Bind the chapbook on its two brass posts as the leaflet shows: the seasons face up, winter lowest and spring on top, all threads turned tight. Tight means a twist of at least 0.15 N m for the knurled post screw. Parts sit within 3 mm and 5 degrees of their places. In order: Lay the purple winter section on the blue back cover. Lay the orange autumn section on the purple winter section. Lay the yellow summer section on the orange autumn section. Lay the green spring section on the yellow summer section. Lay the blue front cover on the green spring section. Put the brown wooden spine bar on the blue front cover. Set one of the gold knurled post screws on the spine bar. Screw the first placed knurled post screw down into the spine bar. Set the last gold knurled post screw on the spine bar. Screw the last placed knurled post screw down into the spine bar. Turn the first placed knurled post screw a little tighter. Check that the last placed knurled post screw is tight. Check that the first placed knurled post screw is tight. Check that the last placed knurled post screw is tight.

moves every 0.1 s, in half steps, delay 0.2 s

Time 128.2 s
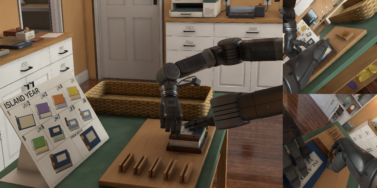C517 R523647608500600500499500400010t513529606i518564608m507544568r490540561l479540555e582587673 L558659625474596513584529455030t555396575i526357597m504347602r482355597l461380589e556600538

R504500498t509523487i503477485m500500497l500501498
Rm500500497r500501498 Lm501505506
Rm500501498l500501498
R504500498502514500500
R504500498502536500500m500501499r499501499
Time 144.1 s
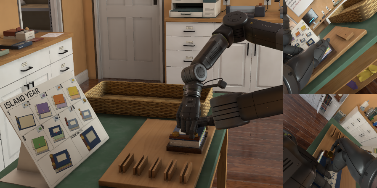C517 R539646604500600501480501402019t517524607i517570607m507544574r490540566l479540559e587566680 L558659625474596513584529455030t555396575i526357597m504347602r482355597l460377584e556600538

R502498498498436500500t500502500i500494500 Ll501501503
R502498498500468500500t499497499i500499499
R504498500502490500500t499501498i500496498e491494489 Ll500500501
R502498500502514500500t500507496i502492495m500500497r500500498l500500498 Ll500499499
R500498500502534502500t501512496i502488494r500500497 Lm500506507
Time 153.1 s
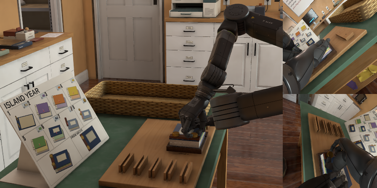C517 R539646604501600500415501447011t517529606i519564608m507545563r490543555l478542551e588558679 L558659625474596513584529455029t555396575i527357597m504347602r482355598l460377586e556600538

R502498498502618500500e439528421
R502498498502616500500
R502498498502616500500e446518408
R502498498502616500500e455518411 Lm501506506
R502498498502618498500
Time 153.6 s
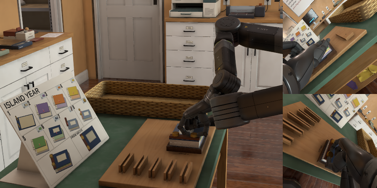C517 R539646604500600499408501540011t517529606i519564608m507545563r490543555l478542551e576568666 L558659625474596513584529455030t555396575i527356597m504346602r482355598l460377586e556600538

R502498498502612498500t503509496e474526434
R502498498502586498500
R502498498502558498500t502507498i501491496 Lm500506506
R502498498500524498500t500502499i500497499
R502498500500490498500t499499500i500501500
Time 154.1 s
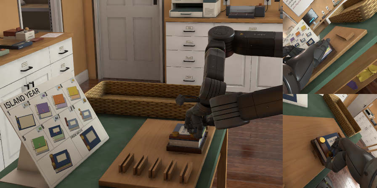C517 R539646604499600500481500598011t517529606i519564608m507545563r490543555l478542551e568574647 L558659625475596513584529455030t555396575i527356597m505347602r483355598l460377586e557600538

R502498500500446498500t500498500e506476520
R502498500500408498500t500497500i500502500
R504498500500388500500t499497500i500503500e525460562 Lm499506507
R502496500500382500500t499496500i499505500m500500502r500499501l500499501
R502498500500382500500t500497500m500499505r500499502l501498504e543464581
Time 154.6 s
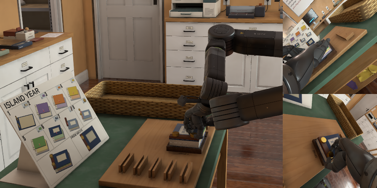C517 R539647604500600500455500589013t517527606i519566608m507545563r490543555l478542551e569571651 L558659625474596514584529455030t555396575i527356597m505347601r483355598l460377586e556600538

R502498500500382500500i499502500m500500506r500498506l500499503
R502498500500382500500m500500506r500499504l501498505e557474584
R500498498500384500500i499500500m500500505r500499507l500500503
R500498498498384500500m500499505l500500503e550464552
R500496498498390500500r500499504l500500502
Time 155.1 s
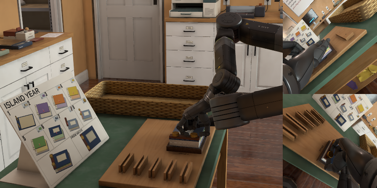C517 R539647604501600501400501508019t517523606i518570608m507545569r490541560l478540555e580563670 L558659625474596513584529455030t555396575i527356597m504346602r483355598l460377586e556600538

R500496498498420500500r500500502 Lm500506506
R498496498498454500500
R498496498498474500500l501500501 Lm501506506
R498498500498480500500
R500498500500480500500
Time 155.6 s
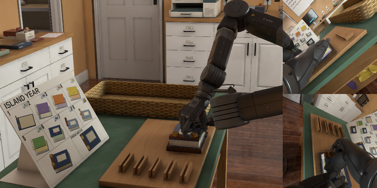C517 R539647604500600501424501435019t517523606i517570608m507544574r490540566l478540558e587552675 L558659625474596513584529455030t555396575i527356597m504347602r483355598l460377586e556600538

R502498500500480500500l500499501e491466469
R502498498500478500500e492474473
R500498498500480500500e495490486 Ll499500499
R498498500500480500500e500504504
R500498498500480500500e504530524
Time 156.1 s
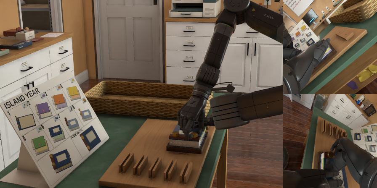C517 R539646604500600500437500422019t517524606i517570608m507544574r490541566l478539559e585544669 L558659625474596513584529455030t555396575i527356597m504347602r483355598l461377586e556600538

R502500498500478500500 Ll499501501
R504500498500464500500t499499500e515590561 Ll499500501
R502498500500446500500
R502498500500432500500
R502498498500420500500t500504500i501495500 Ll499500499
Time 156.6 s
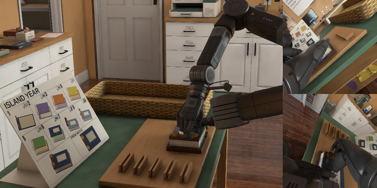C517 R539647604500600501454501411018t517524606i517570608m507544574r490541566l478539560e587554676 L558659625474596513584529455030t555396575i527356597m504347602r483355598l460378585e556600538

R502498496500402500500 Ll499500500
R502498496498400500500i500495500e463552459
R502498496498422500500t500502500i500495500 Ll501500500
R502496498500454500500t500502500i500495500
R502498498500480500500t500500499i501498498
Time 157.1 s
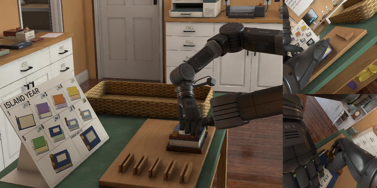C517 R539647604500600500524500403013t517527606i518566608m507544574r490541566l478539560e583575676 L558659625474596513584529455030t555396575i527356597m504347602r483355598l459377585e556600538

Rt500505497i501494496m500500498r500500498l501501498
Rt500510496i502490494m500500497r500500497
Rt500511496i502489495m500500497l501501497
Rt501512495i503487494m500500497r500500497
R502498498502502500500t500510496i502488495m500500497r500500497l501500498
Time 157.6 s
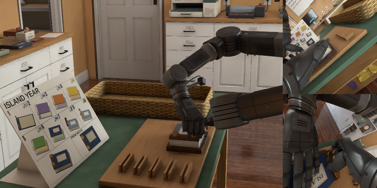C517 R539647603500600499544499410011t518528606i518564607m507544572r490541565l479540558e580576672 L558659625474596513584529455030t555396575i527356597m505347602r483355598l460377585e556600538

R502498498502506500500t500506498i501491497m500500497l500500498
R502498500502518500500t500505498i500493497m500500497r500500497l500500498
R502498500500536500500m500500497l500500498e518488525
R502500500500566500500m500500497r500501497l500501498
R500500500500592502500t500506497i501492496m500500497r500501497l500501498e540460545 Lm500506507
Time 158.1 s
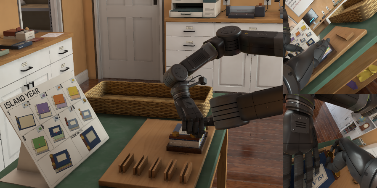C517 R539646603500600500539500408010t518529607i518564608m507544568r490540561l479540555e581576673 L558659625474596513584529455030t555396575i527356597m505347602r483355598l460377585e556600538

R502498500500592502500t501507497i502491496l500501498
R502498500500576500500t501508496i502489495m500501498r500501498l500501498
R500498498500564500500t501510496i502488495e505428494 Lm500505506
R500500498500560500500t501511495i502487494r500501499
R502498498500546502500i502486494r499501499 Lm500504505
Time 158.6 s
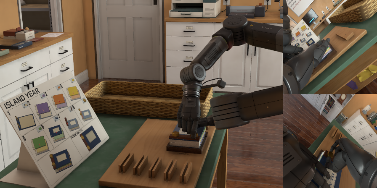C517 R539647604500600500475500403010t518529606i518564608m507544564r490541557l478541552e588566681 L558659625474596513584529455030t555396575i527356597m504346602r483355598l460377585e556600538

R500498498500534500500 Lm500505505
R504500498500528498500t500510495i502488494 Lm500506506
R504500500500528498500t500508496i502489495r500501500e496472478 Lm500505506
R504500498500526500500t500510495i502488494e508522521 Lm500505505
R502500498500528500500t501511495i503487494 Lm500506506
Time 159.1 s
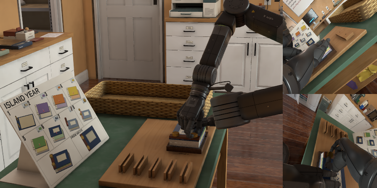C517 R539646604500600500439500421011t517529607i517564608m507545563r489543556l478542551e585545670 L558659625474596513584529455030t555396575i527356597m504346602r483355598l460377585e556600538

R502498500502528500500i503486493 Lm500510509
R502498500502528500500 Lm500505504
R502500498502548500500 Lm500504503
R502500498500580500500e493568513 Lm500504502
R502500500500604500500 Lm500504501
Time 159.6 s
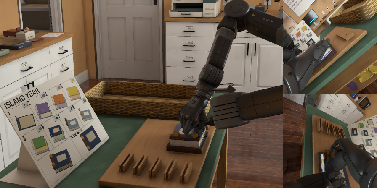C517 R539646604500600500424500435010t517529607i519564608m507545563r490543556l478542551e588554677 L558658625474595514584530455029t555396575i527356597m504349605r483355598l460377585e556600538

R502500498500612500500e454540454 Lm500504501
R502500498500616500500 Lm500505504
R502498498502616500500e441524421 Li500503503m500504504
R502500500502616498500e445524412
R502500498502616498500e450518410 Li500502501m500505505
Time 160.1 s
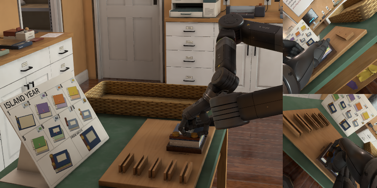C517 R539646604500600499401500511011t517529607i519564608m507545563r490543556l478542551e581566672 L558659625475596513584529455030t555396575i527356597m504347600r483355598l460377585e556600538

R502500498502616498500 Li500499498m500504505
R502500498502618498500e467526422 Li500500499m500505506
R502498498502600498500t502512494 Li499500500m500504505
R504498498502572498500e487514459 Li500500501m500506507r499500500
R504498498500540498500t501506497i500493497
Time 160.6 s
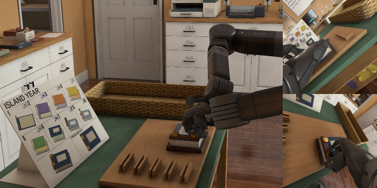C517 R539646604499600499456500590011t517529607i519564608m507545563r490543556l478542551e569572652 L558659625475596513585528455030t555396575i527356596m504347600r483355597l460377585e556600538

R502498498500508498500t499500500i500499500 Lm500507508
R502498500500468498500t499499500i500501500 Lm500506507
R502498500500424500500t500498500i501502500
R502498500500396500500t499497500e521464554 Lr501500500
R502498500500384500500t500496500i500503499 Lm499505506
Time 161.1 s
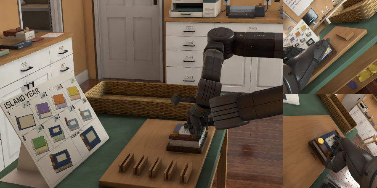C517 R539646604500600500479500598012t517528607i518565609m507545563r490543556l478542551e568573648 L558659625475596513584529455030t555396575i527356597m505347602r482355597l460377585e556600538

R500498500500382500500t499495500i499505500m500499504r500498503l500499503e538462577
R502498500500382500500t500498500i498504500m500499507r500499503
R502498500500382500500m500498507r500498506l501498506e555470586
R502498498500382500500i499501499m499500506l501499503
R500498498498384500500m499500504l500500503e556468568
